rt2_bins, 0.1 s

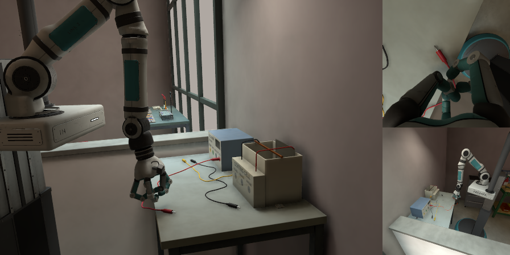R 374 102 36, 23 -6 -97, -94 23 -24, 39, tips 0 28 100, 14 -4 120, 16 22 108, -16 22 108, -14 -4 120. Base. Camera 649 -776 464, -17 96 -20, 99 16 -5

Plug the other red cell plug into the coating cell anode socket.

0 131 127 120 128 128 128 193 128 128 128 128 127 129 128 128 128 128 128 128 128 128 129 128 128 128
